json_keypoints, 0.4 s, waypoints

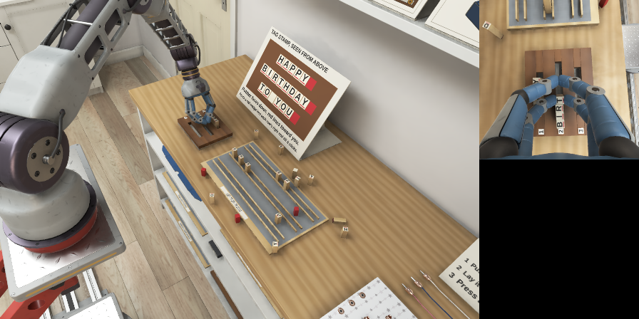R 708 322 52, 1 -44 -90, -100 2 -2, 0, tips 18 -6 145, 18 4 145, -18 13 146, -18 -10 146. Base. Camera 294 -554 834, 38 59 -72, 85 -53 1
{"arm": {"points": [707.0, 375.4, 159.3, 718.1, 322.0, 51.9, 698.2, 322.4, 51.6], "thumb": [18.4, -6.1, 145.4], "index": [18.4, 4.5, 145.3], "middle": [-18.4, 13.0, 145.8], "ring": [-18.4, -10.4, 145.6]}, "base": [0.0, 0.0, 0.000]}

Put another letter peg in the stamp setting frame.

{"arm": {"points": [697.1, 375.6, 160.5, 722.7, 322.5, 54.6, 688.8, 323.1, 51.6], "thumb": [18.4, -16.6, 146.5], "index": [18.4, 16.8, 146.4], "middle": [-18.4, 16.1, 146.9], "ring": [-18.4, -16.8, 146.8]}}
